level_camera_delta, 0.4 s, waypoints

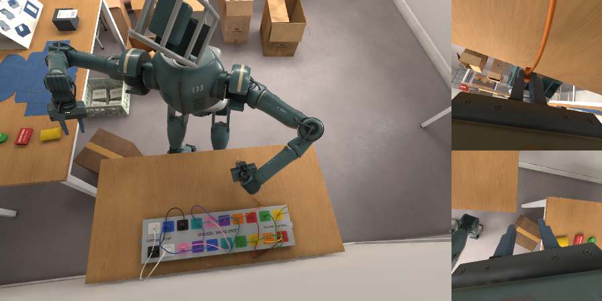R -564 784 425, -19 92 -33, -87 -31 -38, 42. L 106 978 366, -12 73 67, -96 7 -25, 11. Base. Camera 1045, 4 91 41, 100 -4 0

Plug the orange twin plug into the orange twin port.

R500500500 L445440434485480457489 B500500500
